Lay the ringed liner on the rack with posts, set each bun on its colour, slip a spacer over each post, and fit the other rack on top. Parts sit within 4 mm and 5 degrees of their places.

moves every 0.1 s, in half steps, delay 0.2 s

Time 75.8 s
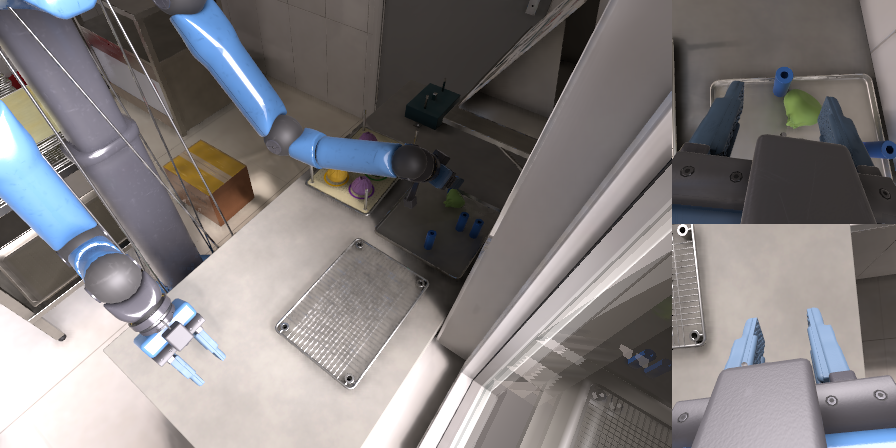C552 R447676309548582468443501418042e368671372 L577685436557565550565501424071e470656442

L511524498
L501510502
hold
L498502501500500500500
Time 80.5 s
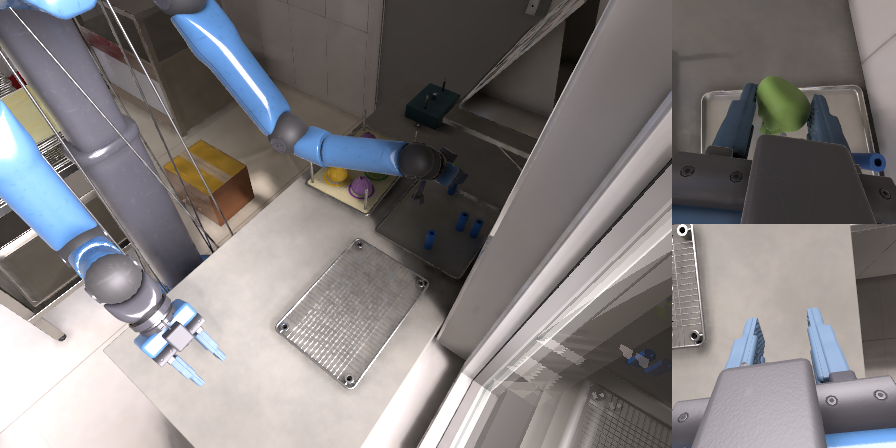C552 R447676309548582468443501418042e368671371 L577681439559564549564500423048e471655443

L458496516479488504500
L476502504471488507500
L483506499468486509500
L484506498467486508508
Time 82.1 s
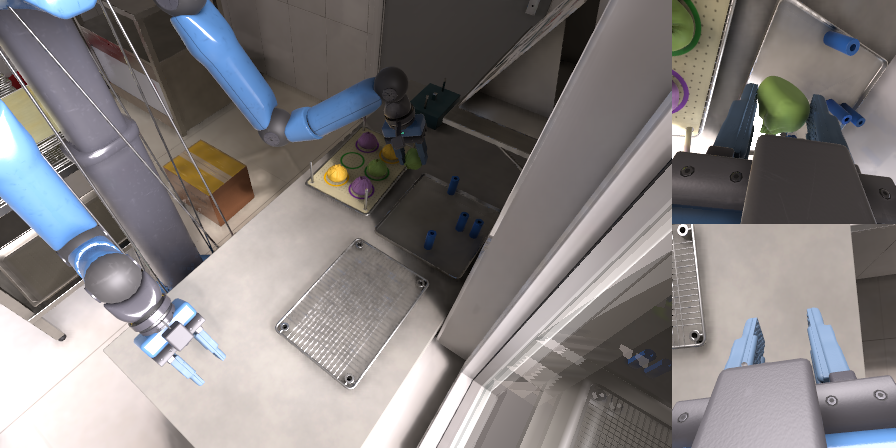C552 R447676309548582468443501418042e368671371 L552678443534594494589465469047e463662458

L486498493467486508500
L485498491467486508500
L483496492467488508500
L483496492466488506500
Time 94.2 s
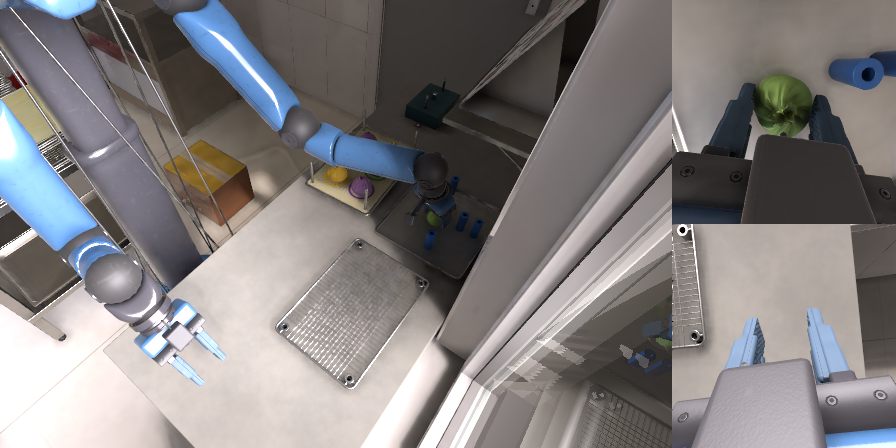C552 R447676309548582468443501418042e368671371 L568701417528594520558500419051e479648439

L435454572
L427472579
L426486580
L426494580501500502508
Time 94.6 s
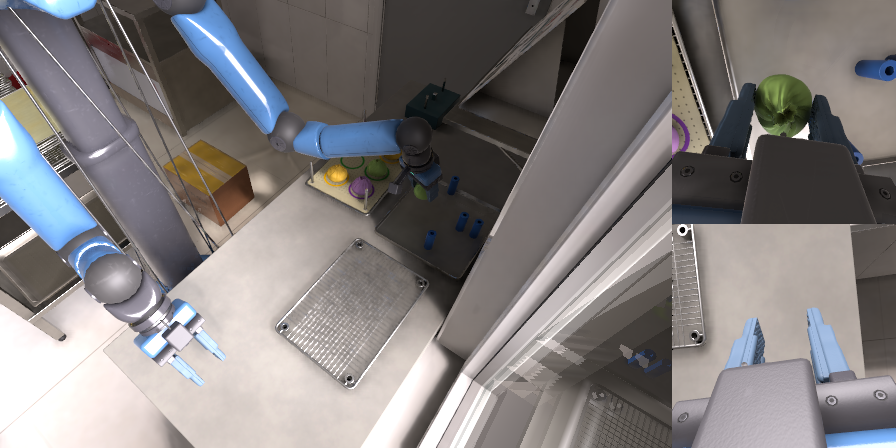C552 R447676309548582468443501418042e368671371 L557687429528594520558500419051e470656446

L424498581
L422500582
L422502582
L424508581
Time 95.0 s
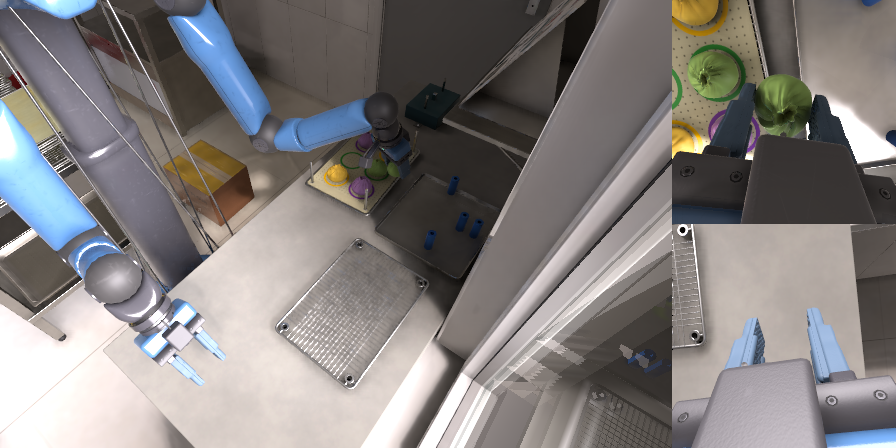C552 R447676309548582468443501418042e368671371 L541685446528594519558500418051e456665455

L426514580
L429524578
L437534568
L458538545
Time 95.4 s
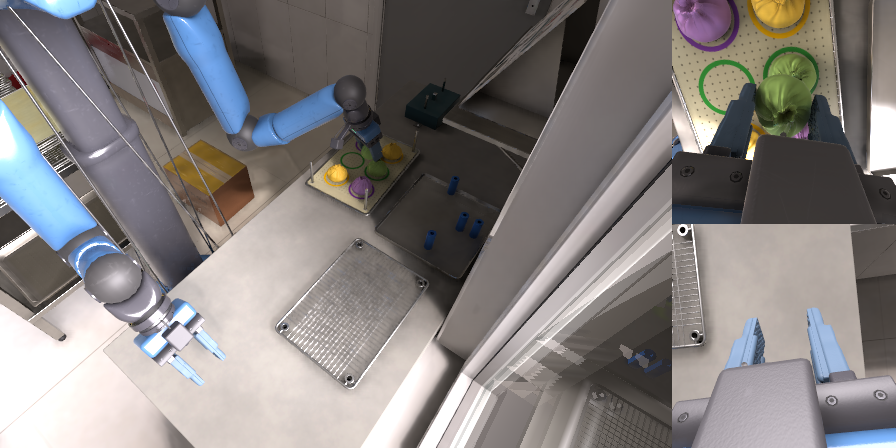C552 R447676309548582468443501418042e368671371 L524687464528594520558500418050e439670462

L478536521
L493524507
hold
hold
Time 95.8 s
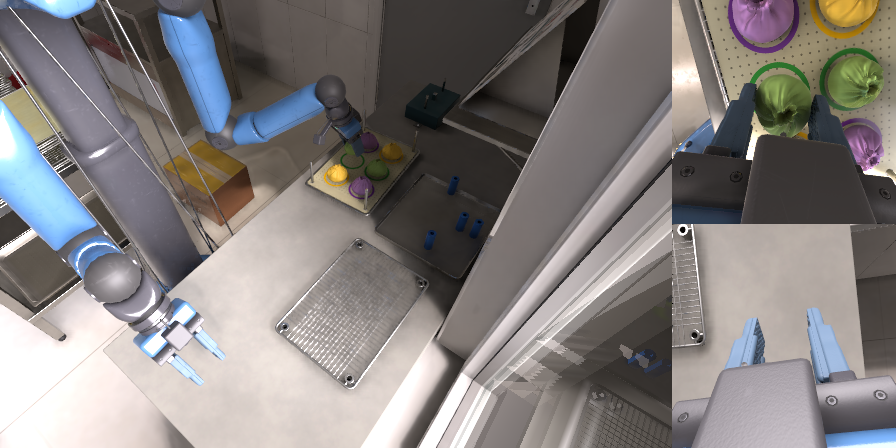C552 R447676309548582468443501418042e368671371 L514694474527594520558500419050e425671465

hold
hold
hold
hold
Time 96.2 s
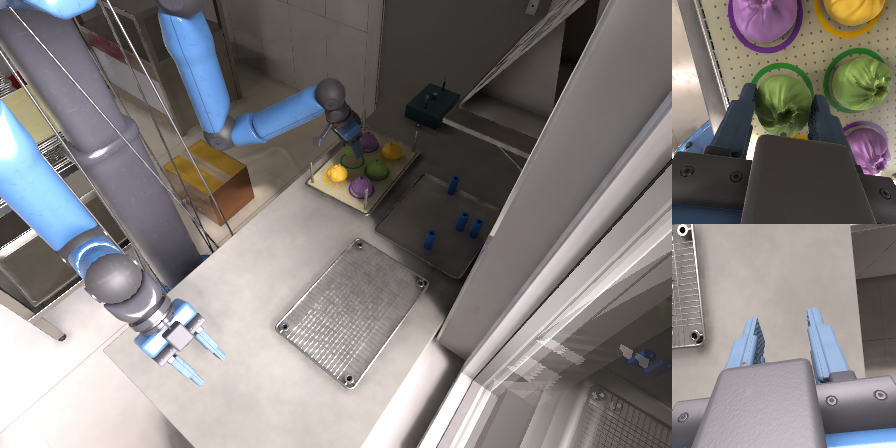C552 R447676309548582468443501418042e368671371 L514696474527594520558501419050e424671465

L498498501
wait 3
L500520500
L500540500
L500538500
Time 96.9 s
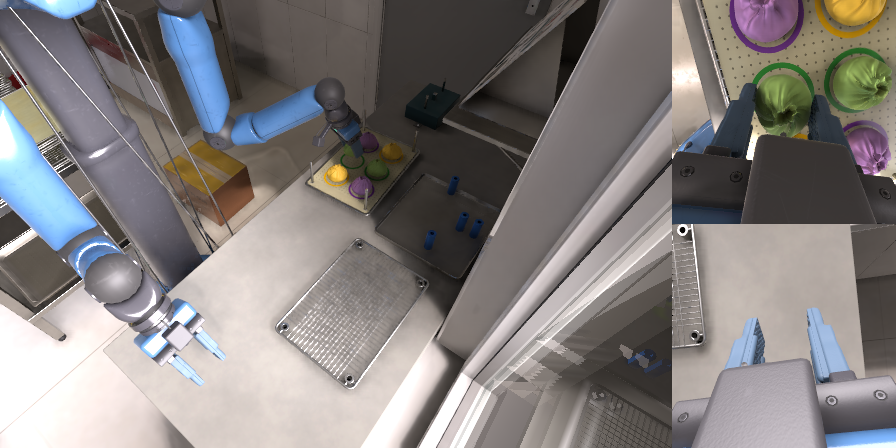C552 R447676309548582468443501418042e368671371 L514696474527594520558500419050e424671465

L500528500499500498518
L499516498
hold
L500498500
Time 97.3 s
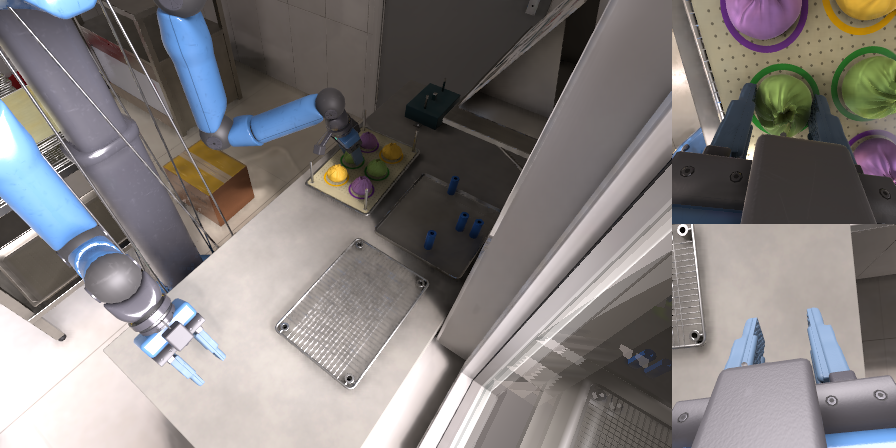C552 R447676309548582468443501418042e368671371 L514703474528594520558500419050e421671465

hold
hold
hold
hold
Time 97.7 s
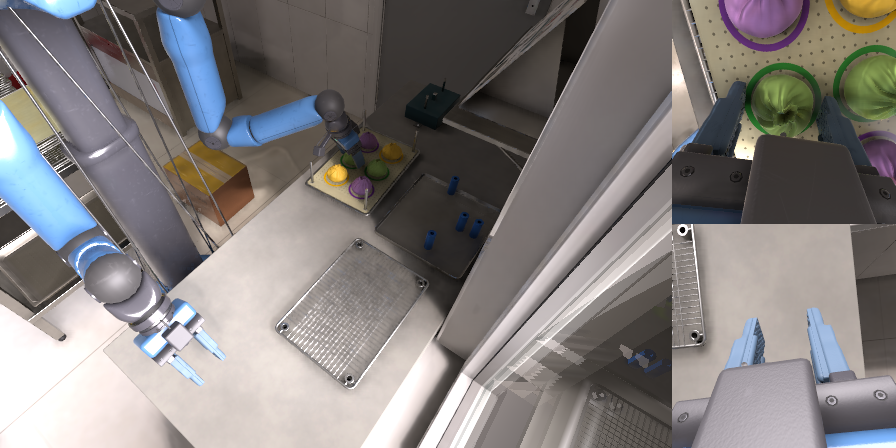C552 R447676309548582468443501418042e368671371 L514704474528594520558500419068e421671465

L500474500
L502446496
L513426480
L524418460503500501474
L539436439502502499500
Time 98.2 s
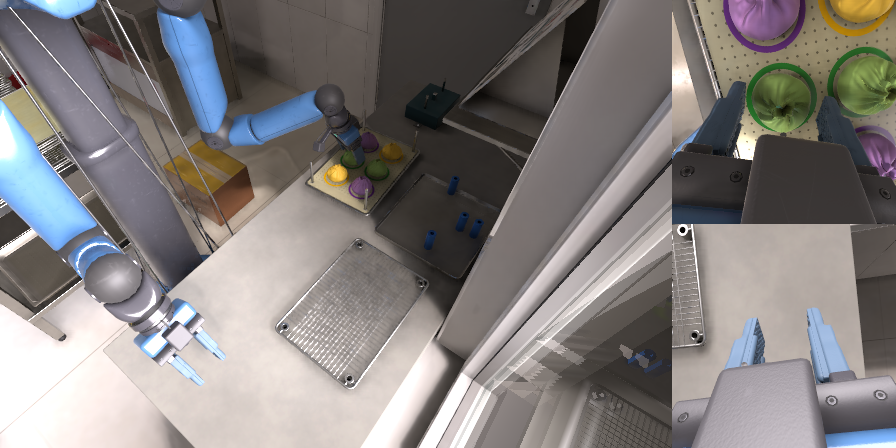C552 R447676309548582468443501418042e368671371 L514698474528594520558500419068e423671465

L550462419501506497500
L556482411501508497500
L557494408502506499500
L557500408501506497500
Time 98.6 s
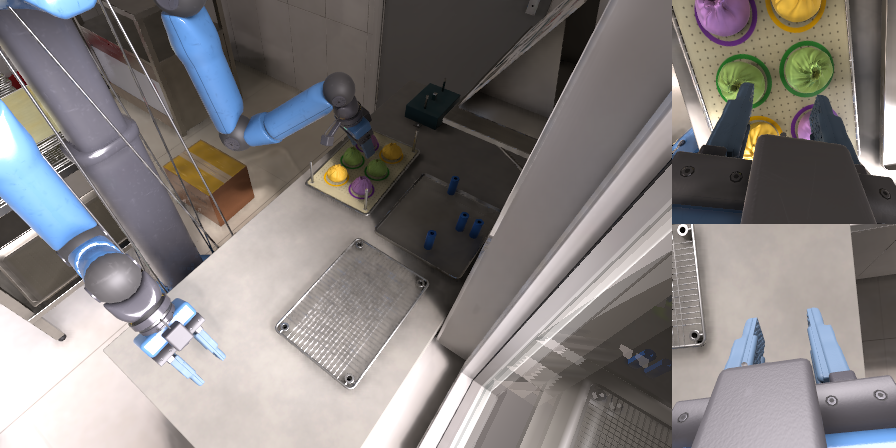C552 R447676309548582468443501418042e368671372 L522685461530593520556500417047e437670462

L558500407501506497500
L558500407501506497500
L559498408501506497500
L558498407501506497500
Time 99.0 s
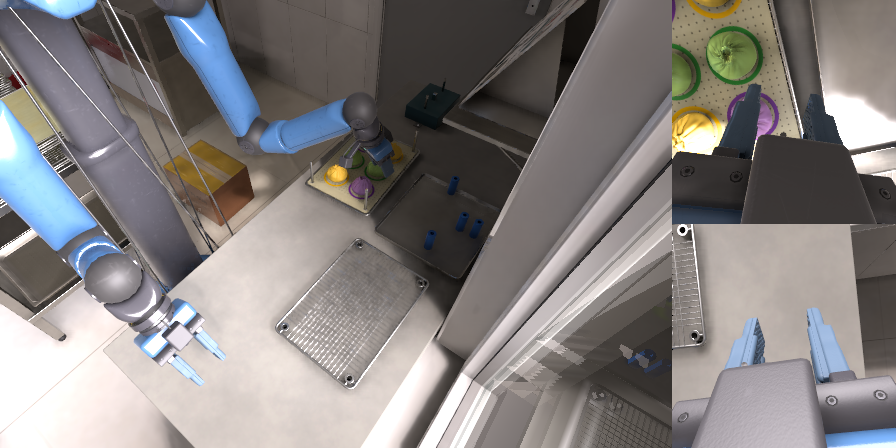C552 R447676309548582468443501418042e368671371 L535684441532593520553501415042e450667454

L557500408499506496500
L557500408501508494500
L558502409501510494500
L555514413499510496500
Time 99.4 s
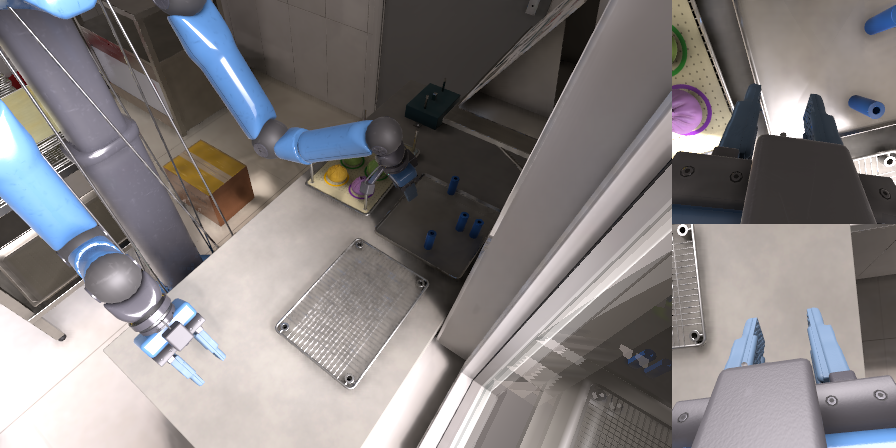C552 R447676309548582468443501418042e368671372 L548684420534592520549501413042e462660444

L549528422
L533536448499504498500
L518536476
L506524494
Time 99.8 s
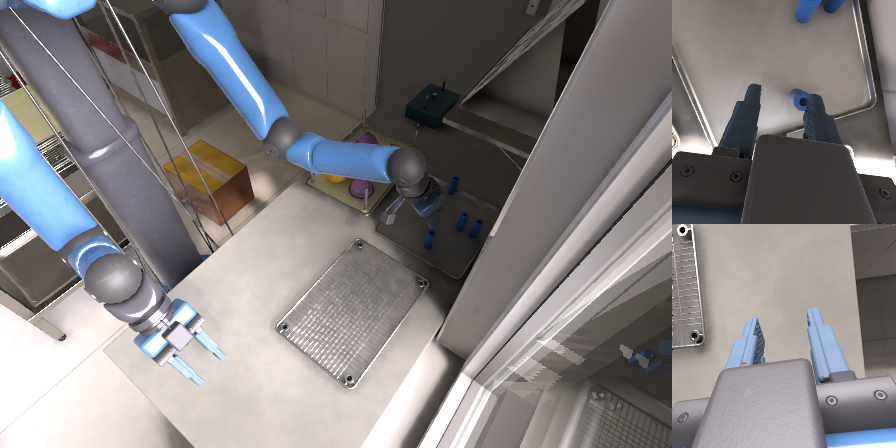C552 R447676309548582468443501418042e368671371 L560687401538591519544500410042e472651433

hold
hold
hold
L503520501
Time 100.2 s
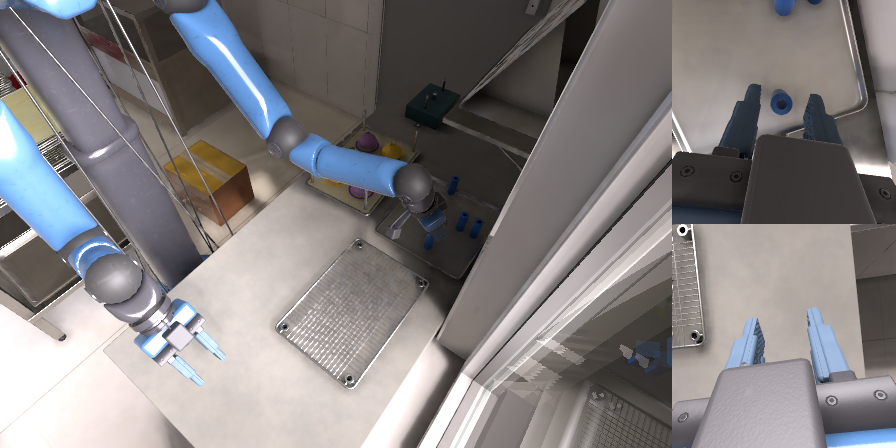C552 R447676309548582468443501418042e368671371 L562692398538591518543500410042e473649431

L503538501
L500538500
L500528500
L498516501
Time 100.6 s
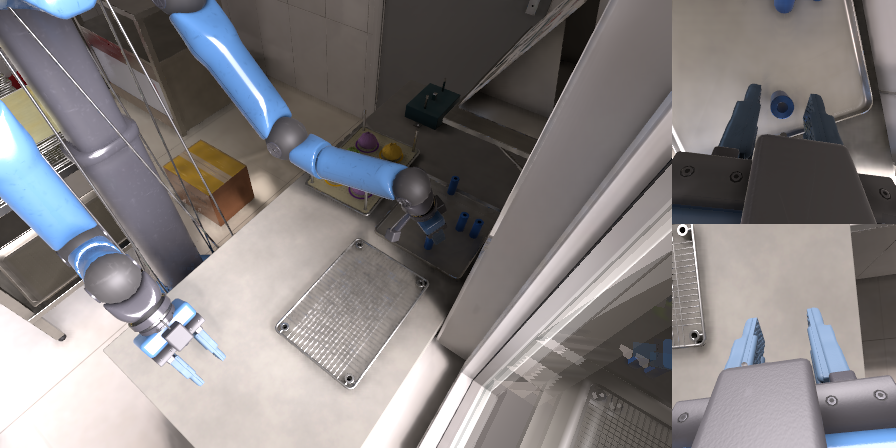C552 R447676309548582468443501418042e368671371 L562696398538591518543500410042e473649431

L498504501
hold
L500498500501500502476
L500500500
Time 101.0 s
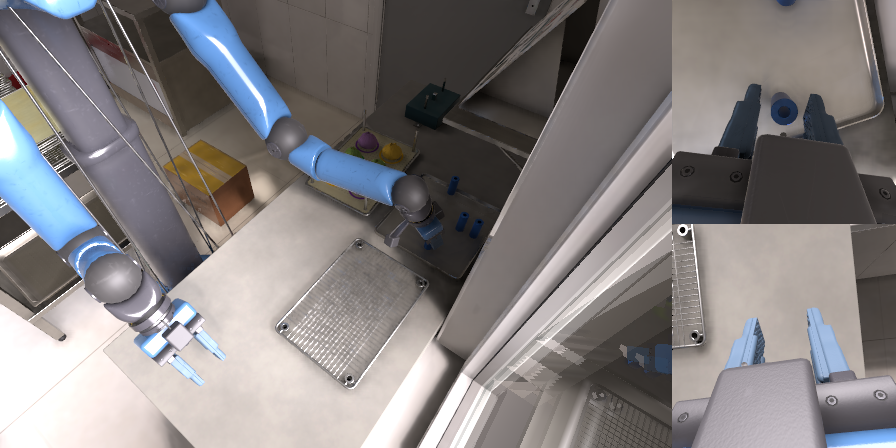C552 R447676309548582468443501418042e368671371 L562700398538591518543500410042e473649432

hold
hold
hold
hold
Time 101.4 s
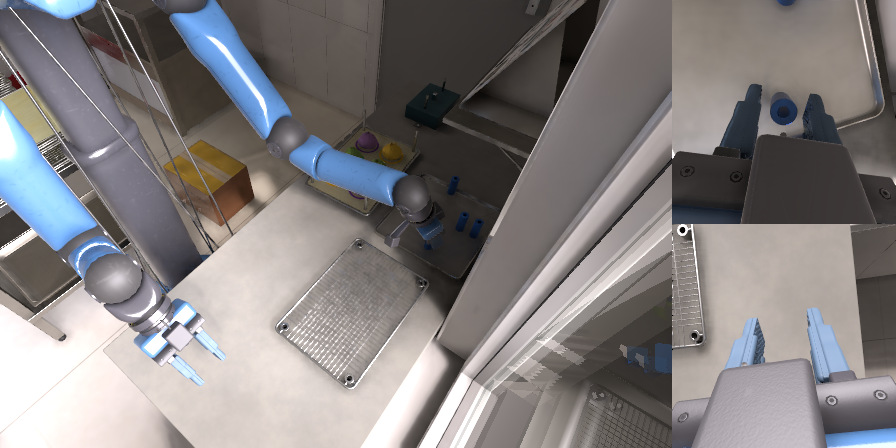C552 R447676309548582468443501418042e368671371 L562700398538591519543501410034e473649431

hold
L500500500499500498495
hold
hold
L499482517
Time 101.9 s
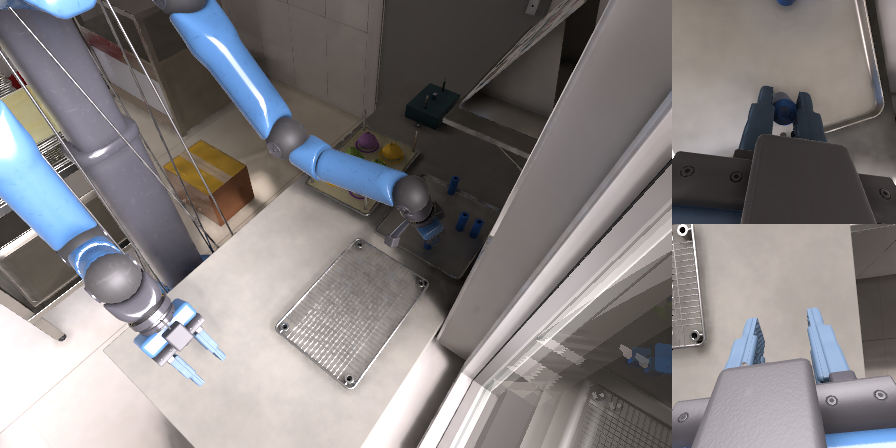C552 R447676309548582468443501418042e368671371 L562700398538591518543500410021e473649431

L500464536
L498458563
L501460588
L501466600
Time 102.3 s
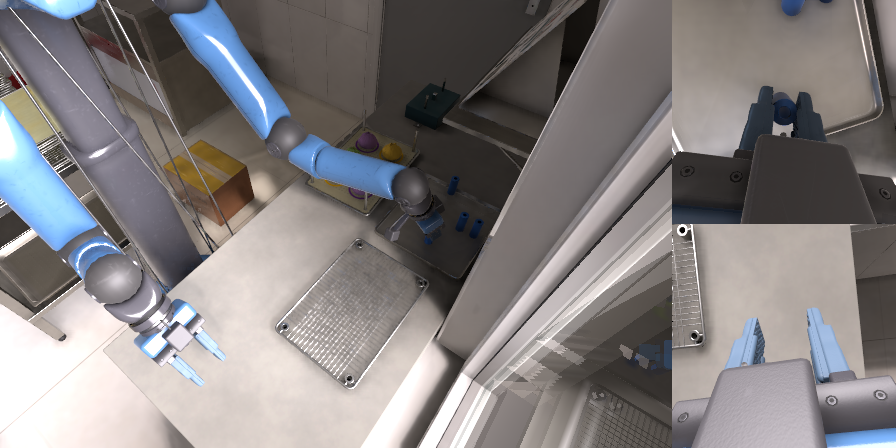C552 R447676309548582468443501418042e368671371 L562696401538591518543500410021e472651434

L500472603503500501500
L499476604
L500476603
L500476603
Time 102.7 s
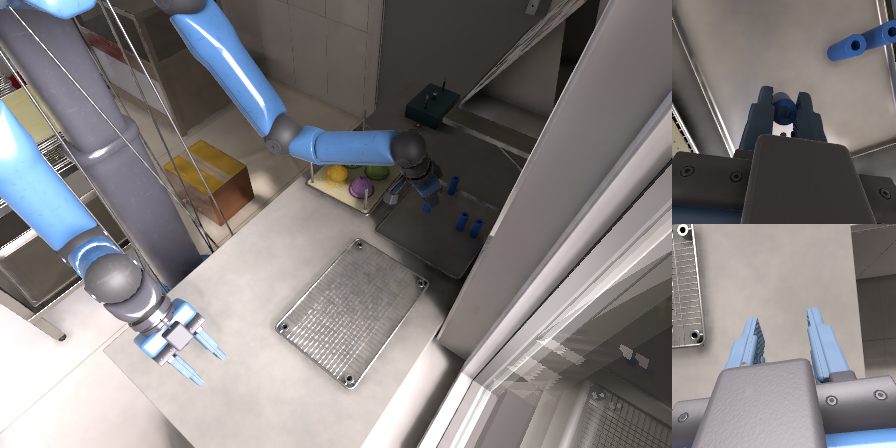C552 R447676309548582468443501418042e368671371 L562689422538591518543500410021e469656444

L499478604
L500478605
L500478603
L500478603
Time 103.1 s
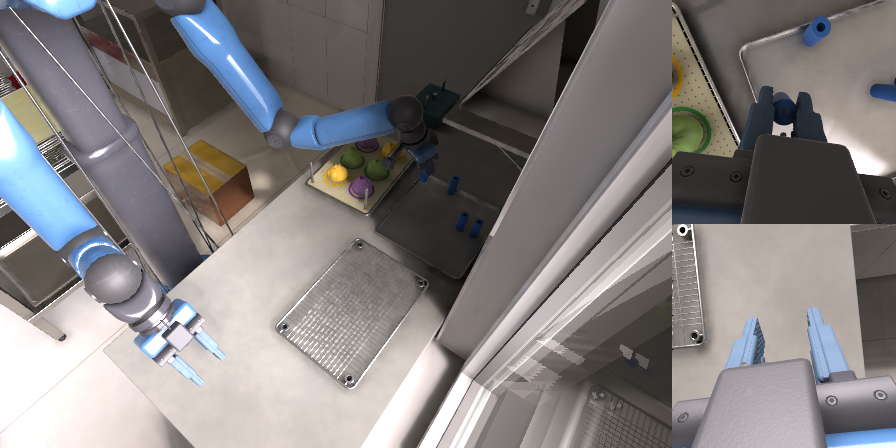C552 R447676309548582468443501418042e368671371 L562684445538590518543500410021e467659453

L500478603
L499478601
L499478594
L500482572
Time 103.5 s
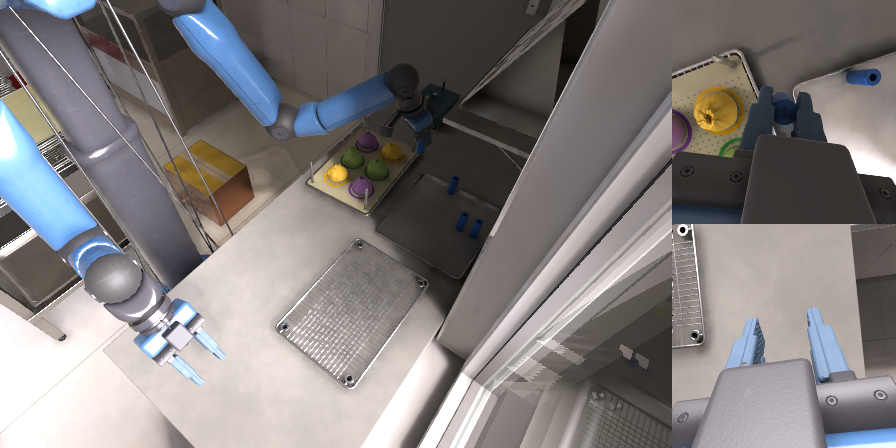C552 R447676309548582468443501418042e368671371 L562679468538591519543500410021e468660462

L500490548
L499494524
hold
hold
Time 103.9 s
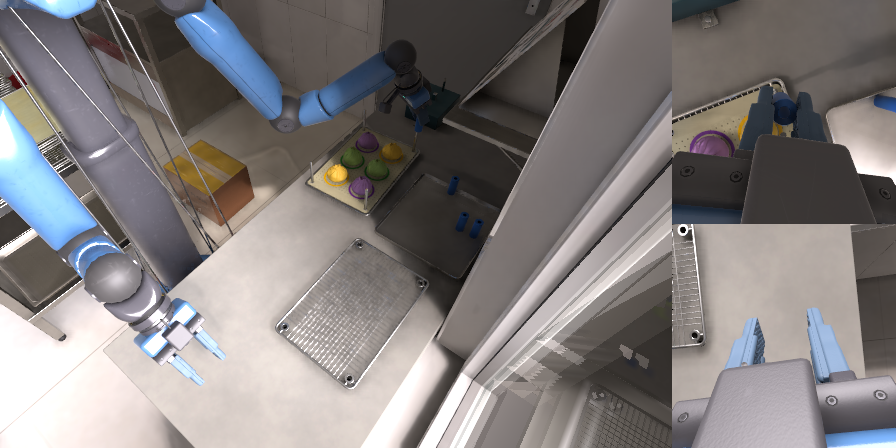C552 R447676309548582468443501418042e368671371 L562675484538591519543500410021e469659468

hold
L500510500
L497520499
L497524499
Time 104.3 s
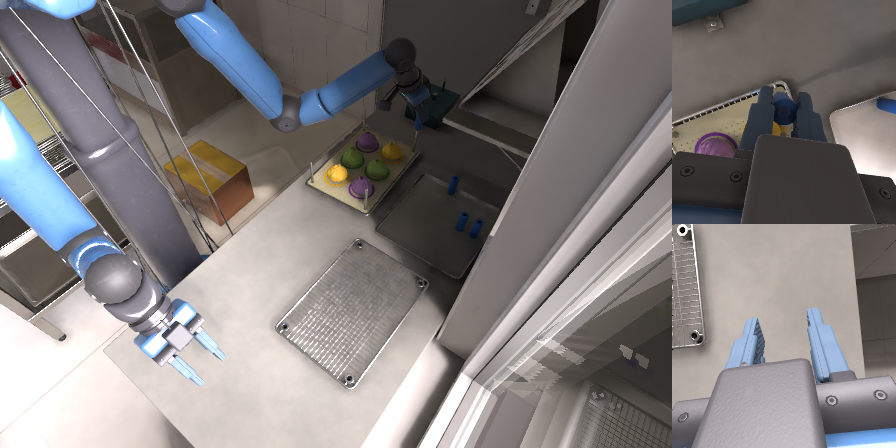C552 R447676309548582468443501418042e368671371 L562675485538590519543501410021e469659468

L500528500
L500540500
L500554500
L499560498
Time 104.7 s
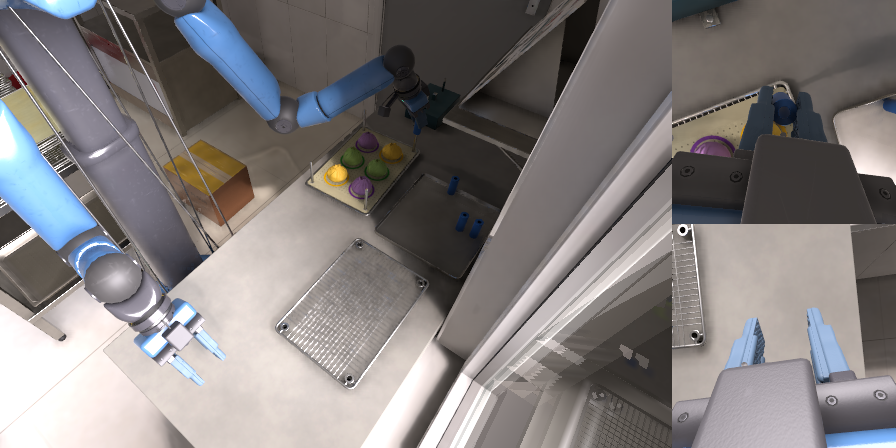C552 R447676309548582468443501418042e368671371 L562680485538590519543501410021e467660468

L500558500
L499546498
L499530498500500500521
L499514498
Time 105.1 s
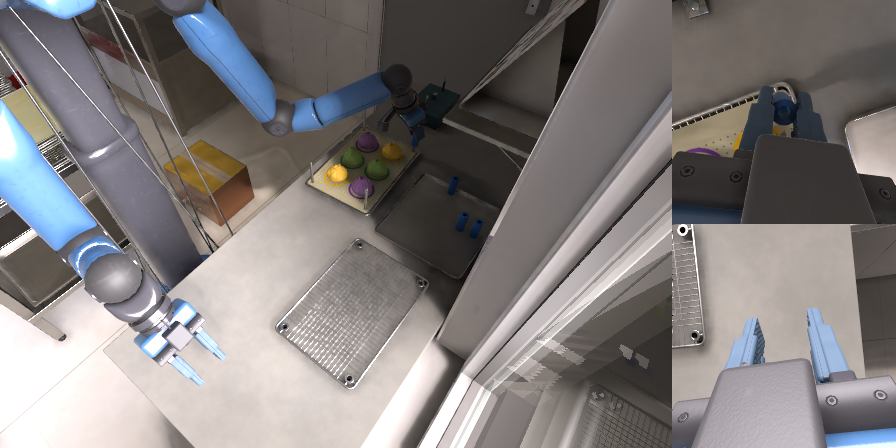C552 R447676309548582468443501418042e368671371 L562693485538590519543501410021e463662468

hold
hold
hold
hold
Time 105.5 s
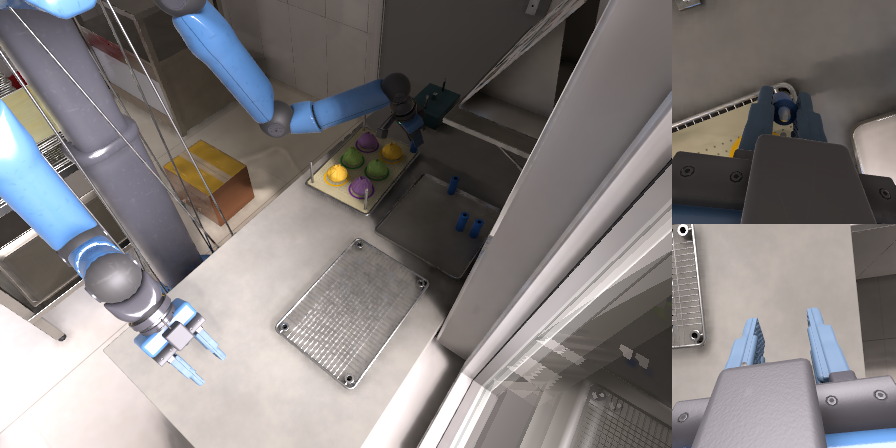C552 R447676309548582468443501418042e368671371 L562697485538590519543501410021e462663468

hold
hold
L501472502
L502444499
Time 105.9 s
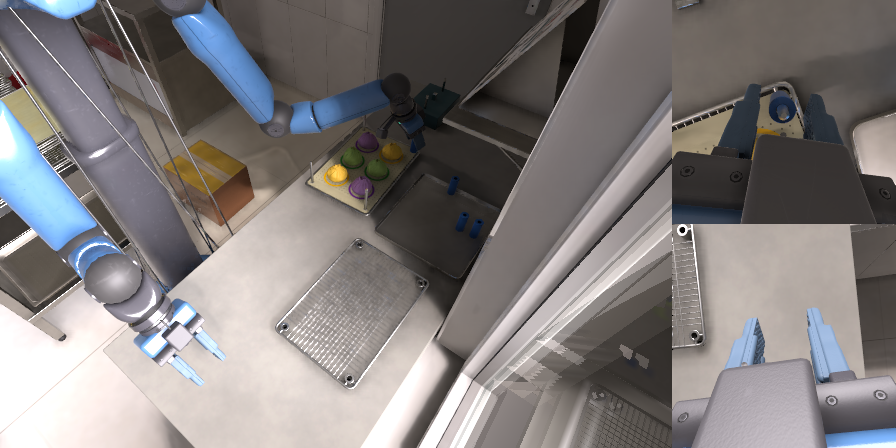C552 R447676309548582468443501418042e368671371 L562697485538590519543501410042e462663468

L506426484
L511422466499504498500
L517444457501516494500
L520476454502530492500
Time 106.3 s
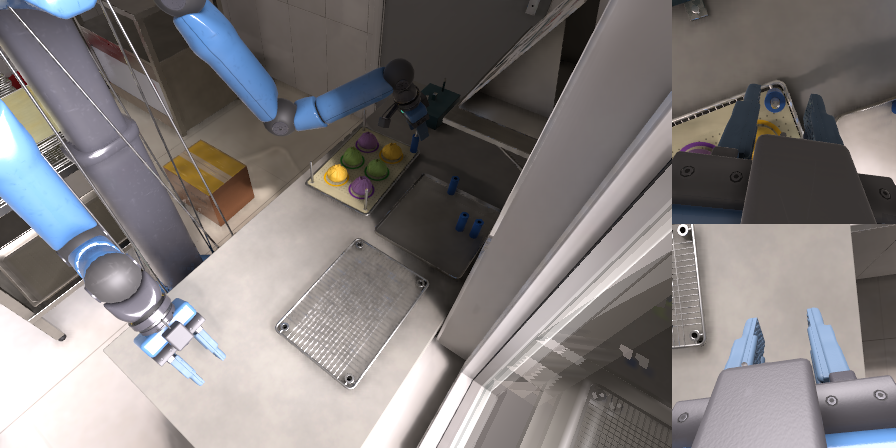C552 R447676309548582468443501418042e368671371 L563685482539590519543500410042e465661467

L524494439502536489500
L529498428501536487500
L530498425501536487500
L529500428501536487500
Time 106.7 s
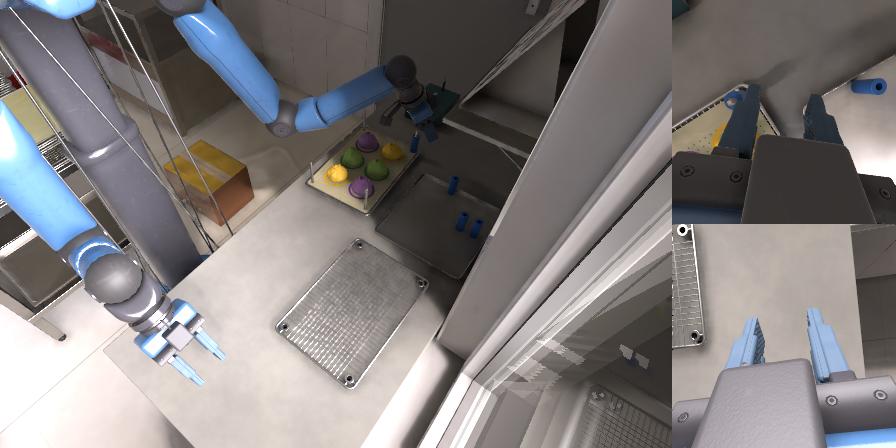C552 R447676309548582468443501418042e368671371 L568679470548587510522500402042e467661465

L530506433501532490500
L533516438500526493500
L543536441501514494500
L550552448501504497500
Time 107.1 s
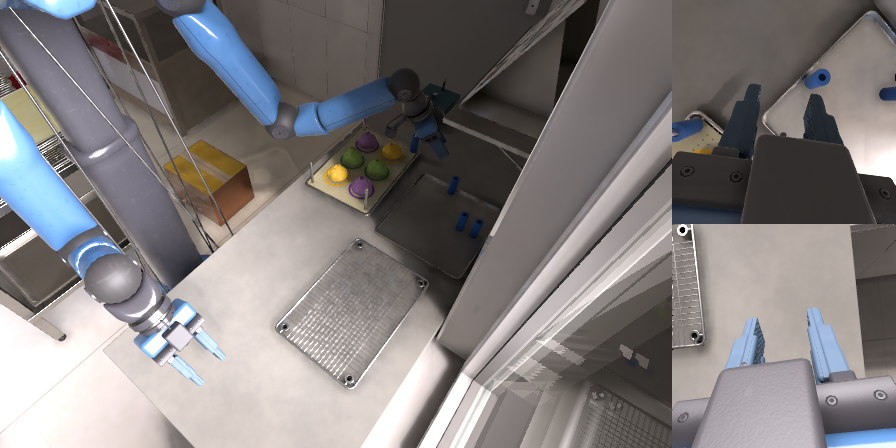C552 R447676309548582468443501418042e368671371 L575680455556583498497500400042e467660462

L543550460
L528536474
L514518488
hold
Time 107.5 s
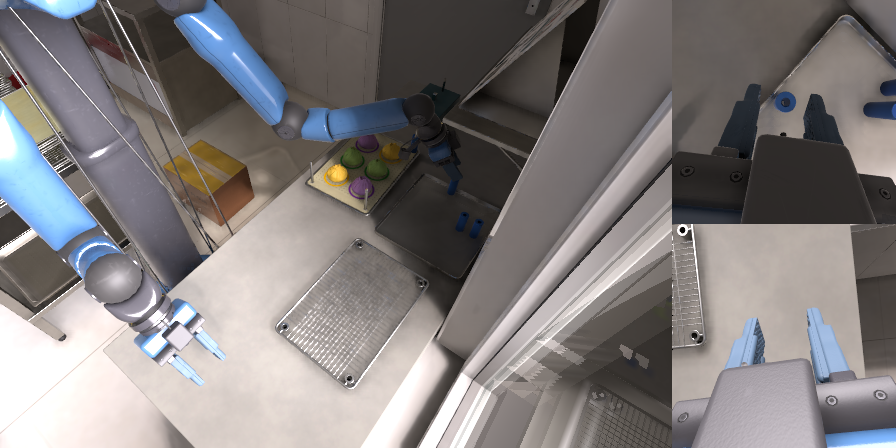C552 R447676309548582468443501418042e368671371 L584690444557582496492500400042e472657458

hold
hold
L499520503
L499538503
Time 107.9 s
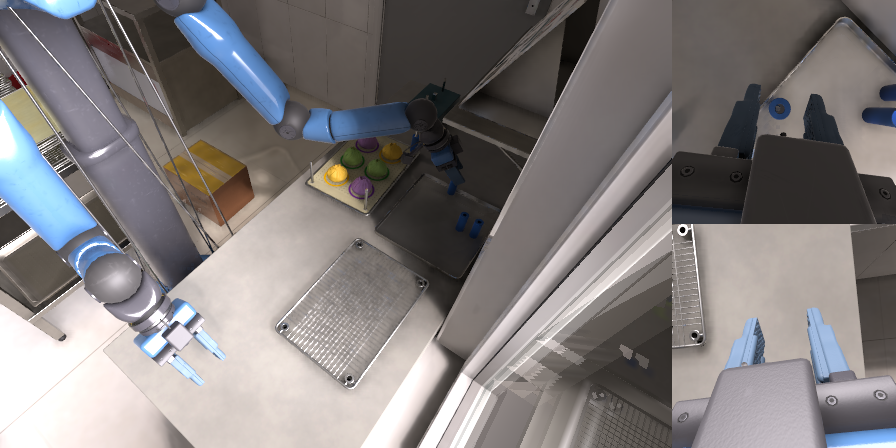C552 R447676309548582468443501418042e368671371 L585691444557582496493500400042e474656457

L499538503
L498528501499502498500
L498516501
L498504501500500500500
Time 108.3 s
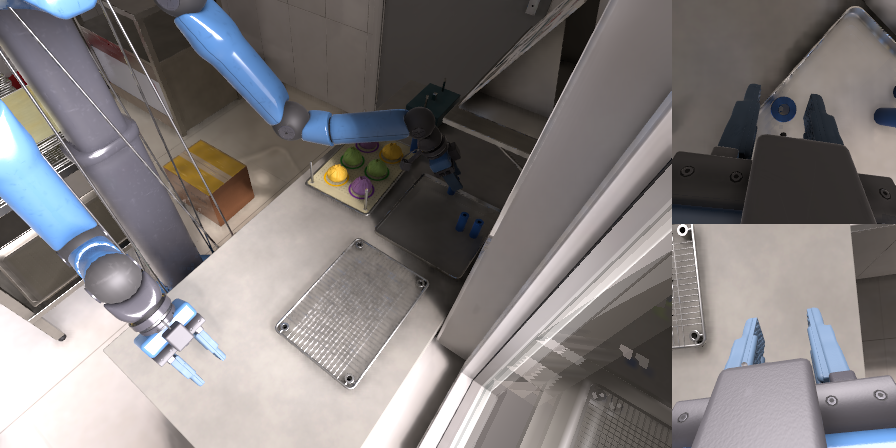C552 R447676309548582468443501418042e368671371 L585698444557582496492500400042e473657458

hold
L500498500500500500476
hold
hold
hold
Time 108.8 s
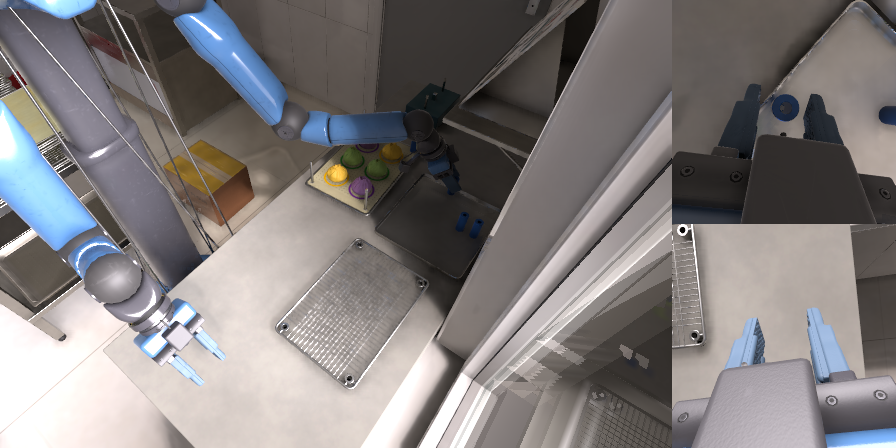C552 R447676309548582468443501418042e368671371 L585700444557582495492500400042e472657458

hold
L500500500500500500497
hold
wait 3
L494474506
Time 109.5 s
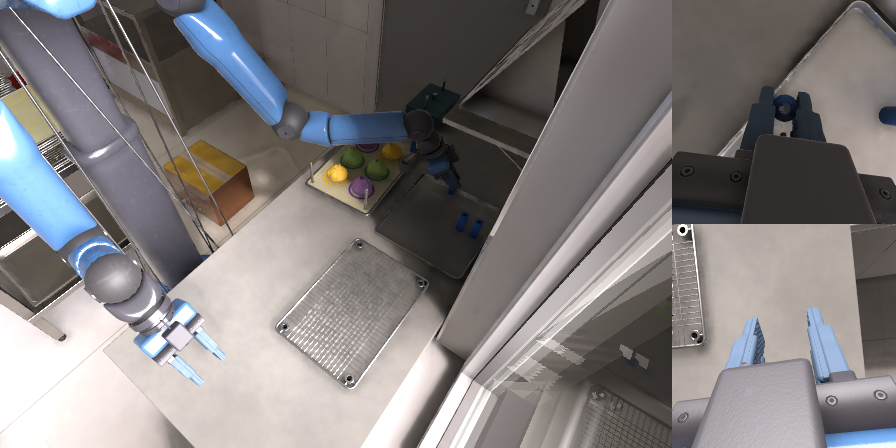C552 R447676309548582468443501418042e368671371 L585700444557582495492500400020e472657458

L487450516
L466440536
L446442557
L435452572
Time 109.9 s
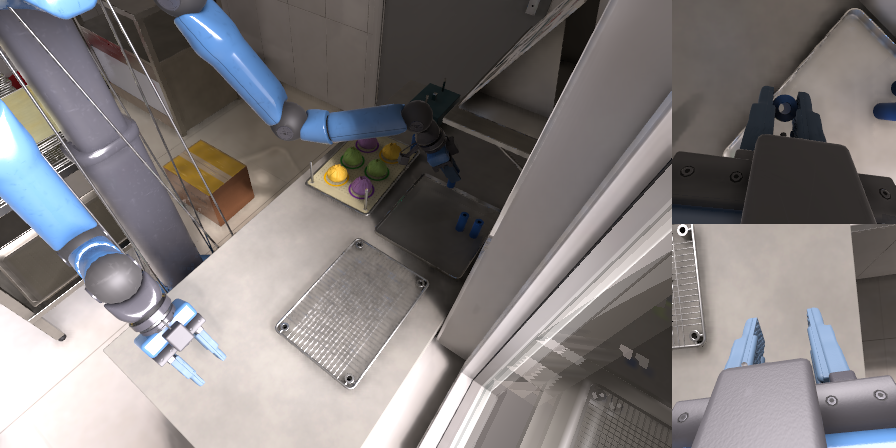C552 R447676309548582468443501418042e368671371 L583693447557582495492500400020e471658458

L430466579
L427476582
L427482582
L427486582
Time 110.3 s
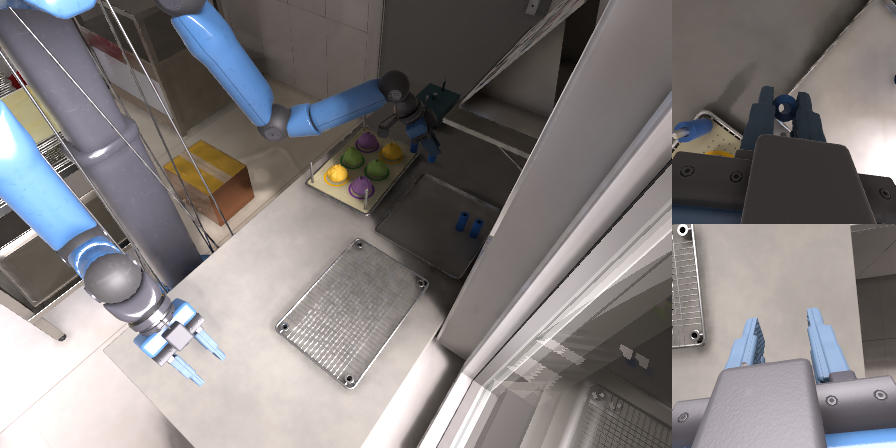C552 R447676309548582468443501418042e368671371 L568683462558582495492500400020e461663464

L425488583
L426488584
L426488584
L425488583
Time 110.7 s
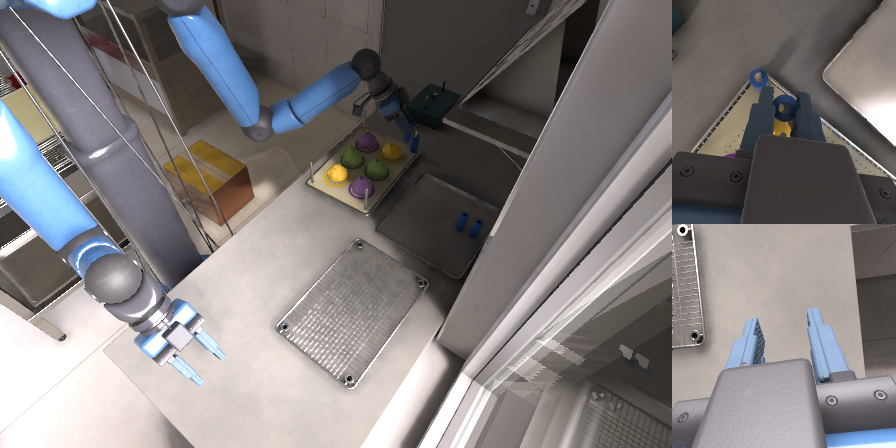C552 R447676309548582468443501418042e368671371 L552680480558582495492500400020e449668469

L427490582
L427490582
L431490577
L447490561
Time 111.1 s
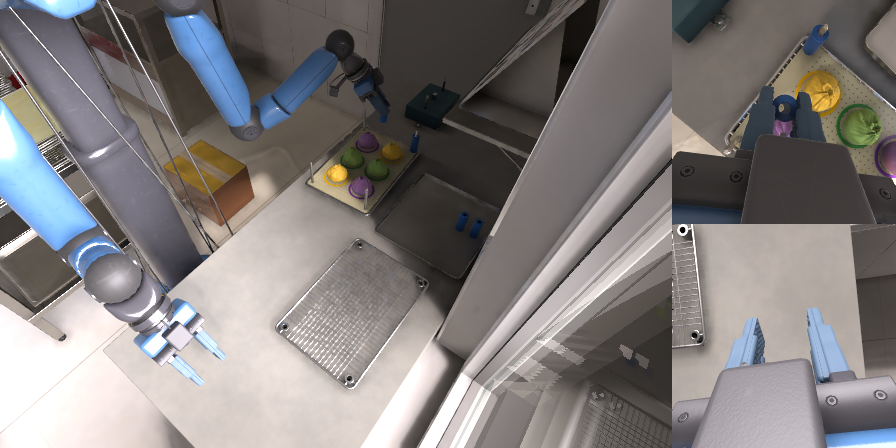C552 R447676309548582468443501418042e368671371 L536677498558582495492500400020e440670472

L465494542
L483498521
L494500506
hold
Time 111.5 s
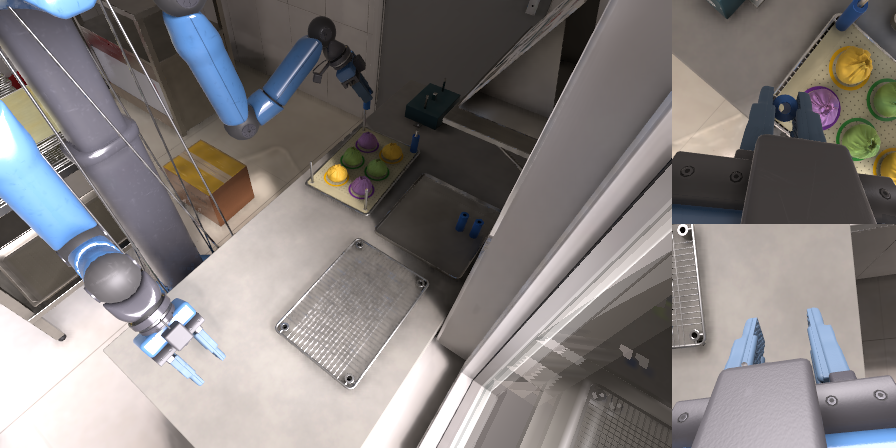C552 R447676309548582468443501418042e368671371 L525675510558582495492500400020e437670473

hold
L497508499
L496518498
L499524498
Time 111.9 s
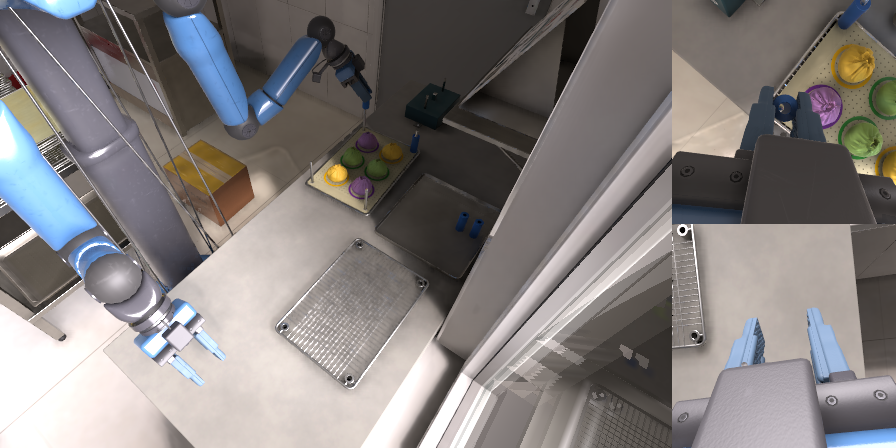C552 R447676309548582468443501418042e368671371 L525676510557582495492500400020e436670473

L500528500
L500542500
L499554498
L500558500
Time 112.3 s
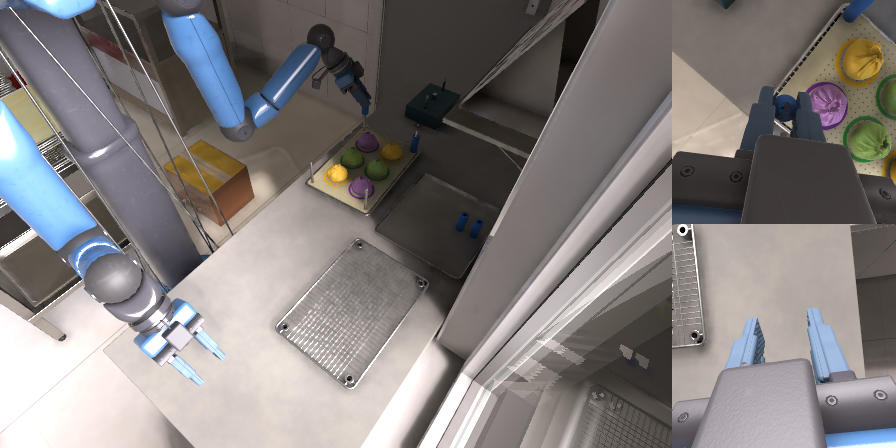C552 R447676309548582468443501418042e368671371 L525682510557582495492500400020e434670472

L498556501
L498542501
L500526500500500500522
L500514500
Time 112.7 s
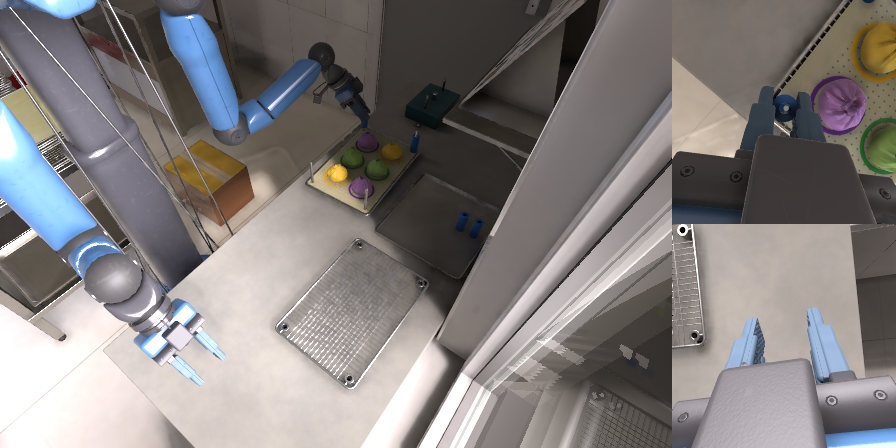C552 R447676309548582468443501418042e368671371 L525694510557582495492500400020e430671469

hold
hold
hold
hold
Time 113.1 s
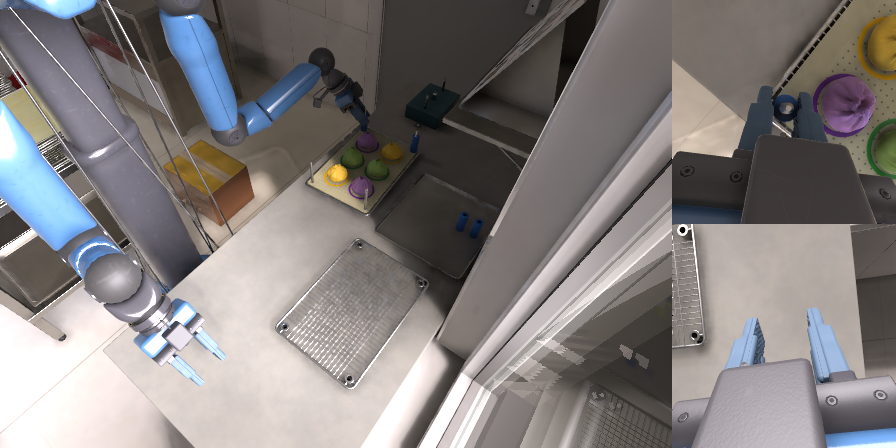C552 R447676309548582468443501418042e368671371 L525697510557582495492500400030e429671468

hold
hold
L500472500
L499442498
L503418493
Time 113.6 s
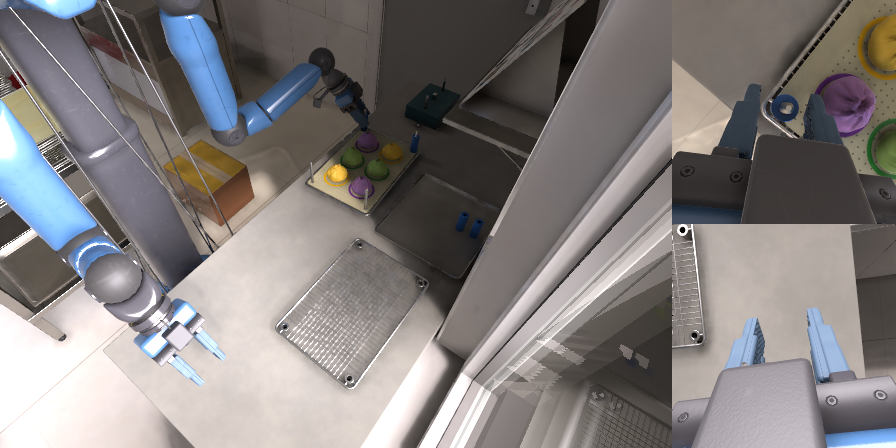C552 R447676309548582468443501418042e368671371 L525696510557582495492500400042e429671468

L508404483
L516404463
L525418440
L534444418499504498500
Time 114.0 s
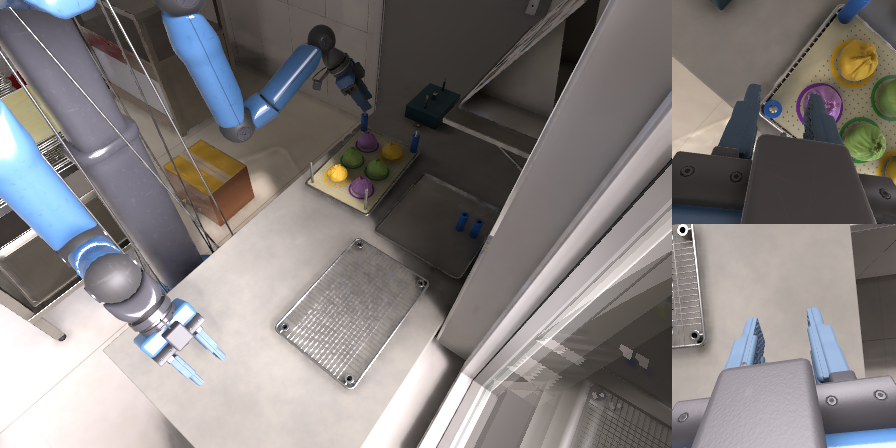C552 R447676309548582468443501418042e368671371 L526677507557582495492500400042e434670471

L539468403499510496500
L541486399499510496500
L543494398499508496500
L542498396499508496500
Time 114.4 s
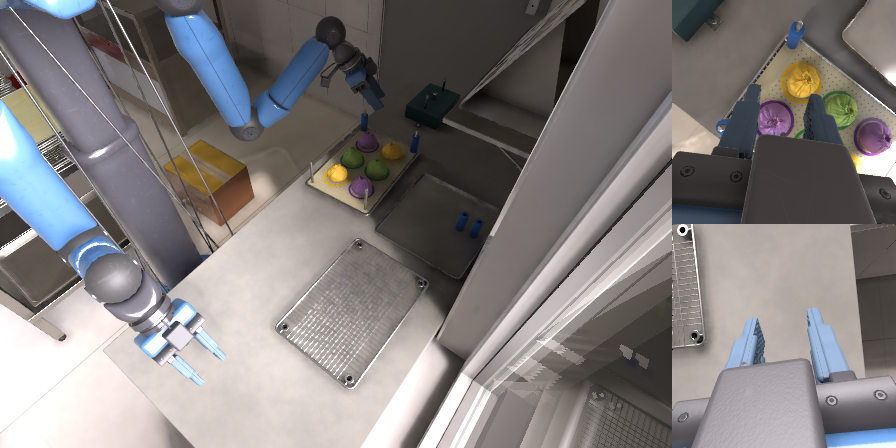C552 R447676309548582468443501418042e368671372 L534667488558581493488500401042e440670471

L540500397498508497500
L540500397498508497500
L543500398499508496500
L546504398498508494500
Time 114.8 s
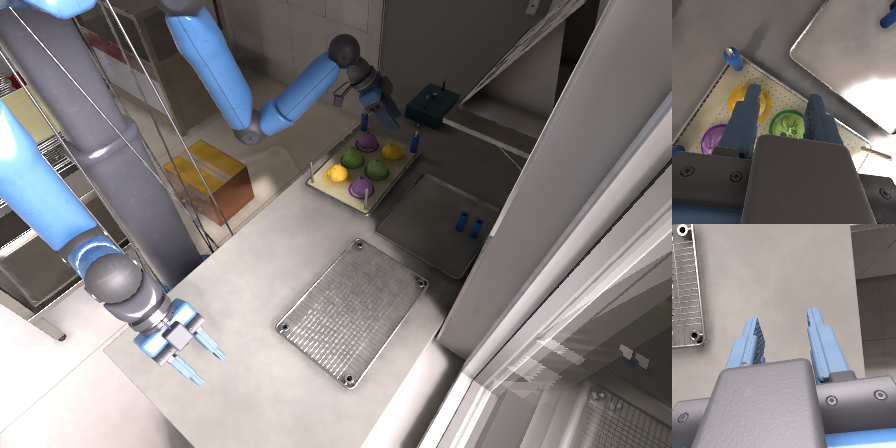C552 R447676309548582468443501418042e368671371 L543667465560579489482500402042e444669467

L547508400498508494500
L552516404498506497500
L559524411499504498500
L563534421
